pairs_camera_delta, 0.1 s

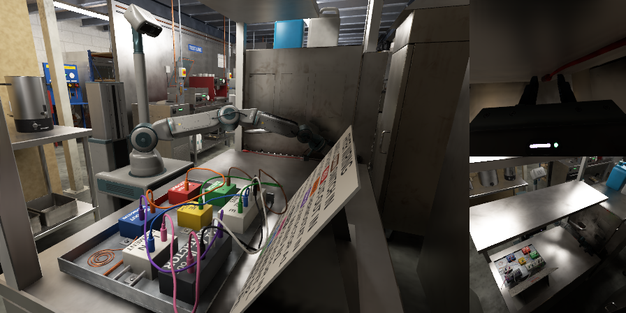R 501 22 1180, 82 56 12, 5 -27 96, 33. Base. Camera 356, 1 -96 -28

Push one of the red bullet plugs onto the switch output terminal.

position x=+0 y=+1 z=+0 rotation rx=+0.0 ry=+0.0 rz=+0.1 grip=-33 | base forward=+0 left=+0 turn_left=+0.0
